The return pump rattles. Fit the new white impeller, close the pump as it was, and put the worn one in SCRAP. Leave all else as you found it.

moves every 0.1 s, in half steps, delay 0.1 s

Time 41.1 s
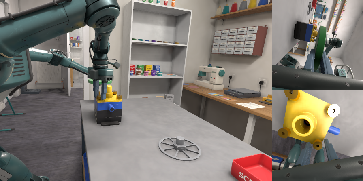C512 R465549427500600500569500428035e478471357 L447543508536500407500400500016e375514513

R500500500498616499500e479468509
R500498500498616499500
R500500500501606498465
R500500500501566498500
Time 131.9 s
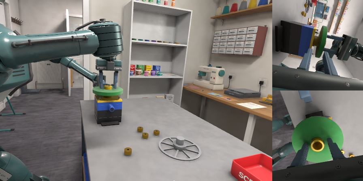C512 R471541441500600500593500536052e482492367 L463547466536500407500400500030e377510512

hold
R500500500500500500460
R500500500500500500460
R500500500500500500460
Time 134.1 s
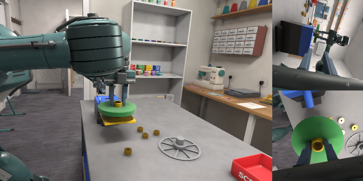C512 R488552397500600500593500537033e487500321 L463547466536500407500400500030e377510512

R501574496e501526496
R500556497
R500538500
R500524500
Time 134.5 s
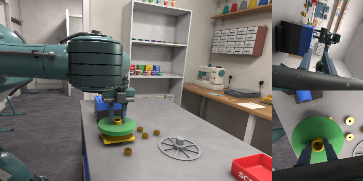C512 R488565396500600500593500537033e487505321 L463547466536500407500400500030e377510512

R500516500
R500508500
hold
hold
R500502500
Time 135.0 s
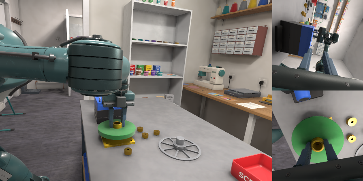C512 R489567396500600500593500537033e487506321 L463547466536500407500400500030e377510512

R500502500500500500519
R500500500
hold
hold
R500498500
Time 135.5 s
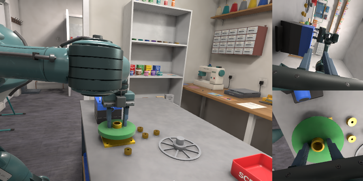C512 R489567396500600500593500537052e487506321 L463547466536500407500400500030e377510512

R500482500
R499462504500500500486
R491446523
R483438549
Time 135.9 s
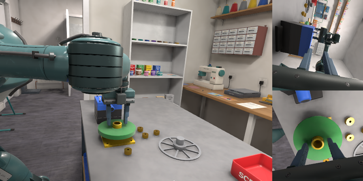C512 R488563396500600500593500537048e487504321 L463547466536500407500400500030e377510512

R473442574
R467452589
R466464586e500474590
R471472575
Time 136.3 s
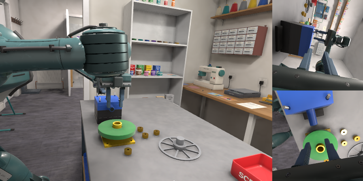C512 R483551411500600500593500537038e488499336 L463547466536500407500400500030e377510512

R479492558
R484508543
R491516523
R497514508
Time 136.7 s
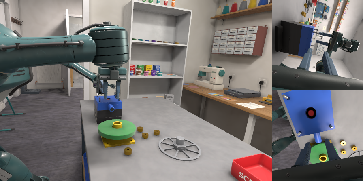C512 R478548424500600500593500537038e487497349 L463547466536500407500400500030e377510512

hold
hold
hold
R500516500
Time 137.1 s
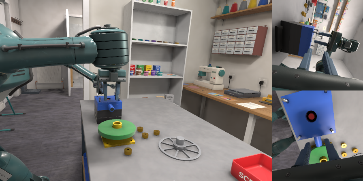C512 R478550425500600500593500537038e487497350 L463547466536500407500400500030e377510512

R501532498500502500500
R501542498
R500540500
R500532500
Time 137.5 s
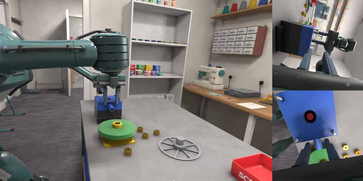C512 R478557425500600500593500536038e488501350 L463547466536500407500400500030e377510512

R500520500
R500510500
R500504500
hold
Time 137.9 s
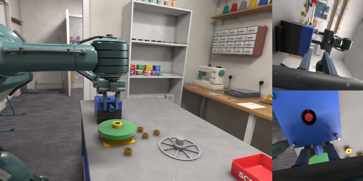C512 R478561425500600500593500536038e488503350 L463547466536500407500400500030e377510512

R500500500500500500462
hold
hold
hold
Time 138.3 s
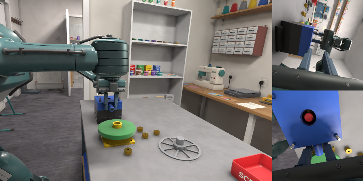C512 R478561425500600500593500536025e488503350 L463547466536500407500400500030e377510512

hold
hold
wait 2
R500476500
R500450500
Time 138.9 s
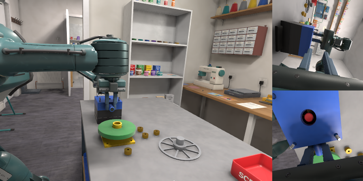C512 R478560425500600500593500536021e488503350 L463547466536500407500400500030e377510512

R499422502
R507408500
R545422502
R588450503
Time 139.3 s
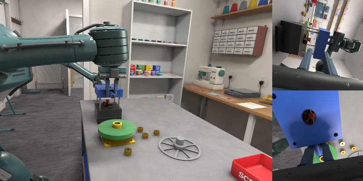C512 R479544425500600500593500536021e487496350 L463547466536500407500400500030e377510512

R612482501
R619504501
R614528502
R606550502
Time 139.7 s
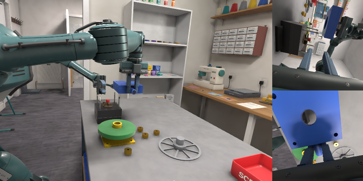C512 R506542425500600499593501536021e486496353 L463547466536500407500400500030e377510512

R588574501
R568590501
R549594503
R538588502
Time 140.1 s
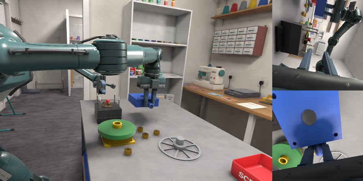C512 R520557425500600499593501536021e486502358 L463547466536500407500400500030e377510512

R526576501
R516564502
R509548501
R503534500
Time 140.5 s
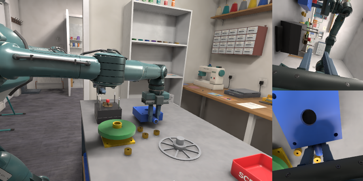C512 R526574425500600499593500536021e484512363 L463547466536500407500400500030e377510512

R499522502
R499514502
hold
R498504499
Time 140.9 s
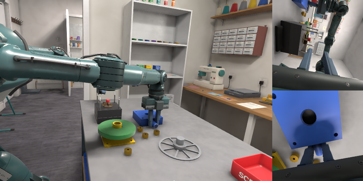C512 R526577425501600500593499536021e484513363 L463547466536500407500400500030e377510512

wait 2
R498504499500500503518
hold
R500502500500500500500
R500500500
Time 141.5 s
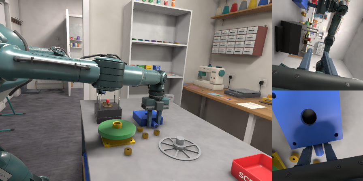C512 R526577425500600500593500536035e484514363 L463547466536500407500400500030e377510512

R500492500
R500480500
R500464500
R500450500
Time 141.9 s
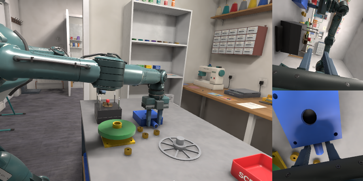C512 R526576425500600500593500536039e485513362 L463547466536500407500400500030e377510512

R485436504500500500491
R455426512
R429422521
R411426525e502456490
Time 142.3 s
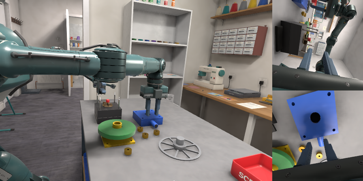C512 R519560427501600501593499536030e486504359 L463547466536500407500400500030e377510512

R400434527e499460494
R395442531e494462508
R395452531e492474514
R395462531e491478520
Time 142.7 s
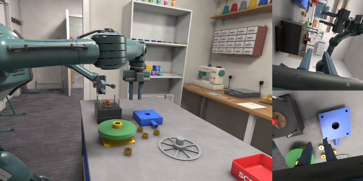C512 R501548432501600501593499536030e485497358 L463547466536500407500400500030e378510512

R403474527
R411486525
R428500523
R444514517
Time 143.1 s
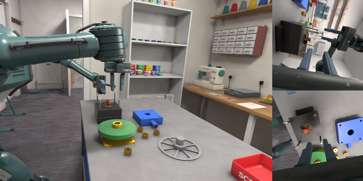C512 R478542439501600500593499536030e483494365 L463547466536500407500400500030e377510512

R465522512
R485522504
R497516500
hold
